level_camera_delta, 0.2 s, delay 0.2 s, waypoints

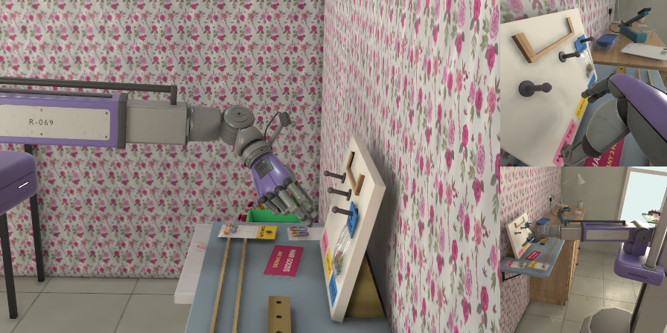R 112 447 1212, 66 75 -2, -3 -1 -100, 82, tips 15 -1 122, 24 95 121, 7 96 123, -9 31 78, -19 32 70. Base. Camera 552, 0 28 96, 100 0 0

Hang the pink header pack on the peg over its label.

R510510570501498534501t500500500i500500500m500500500r500500500l500500501 B500500500
